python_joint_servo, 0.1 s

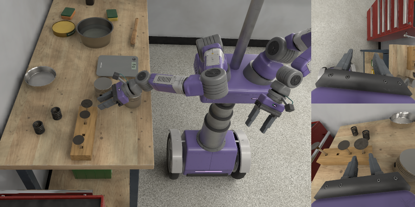R joints -2 75 -94 123 155 38 92, 247 -665 97, 12 -86 -50, -99 -14 0, 34. L joints 8 26 42 124 113 -24 77, 433 -44 182, 41 -41 -82, -18 -91 37, 60. Torso joints 269. Camera 1114 -528 1064, -67 8 -74, 4 100 7
right.servo_j([-0.041, 1.304, -1.633, 2.152, 2.712, 0.660, 1.603])
right.gripper.move(0.034)
left.servo_j([0.142, 0.462, 0.725, 2.157, 1.968, -0.424, 1.337])
left.gripper.move(0.060)
torso.move(0.269)

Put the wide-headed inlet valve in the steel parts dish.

right.servo_j([-0.005, 1.348, -1.623, 2.110, 2.756, 0.649, 1.613])
left.servo_j([0.141, 0.463, 0.726, 2.154, 1.971, -0.428, 1.335])
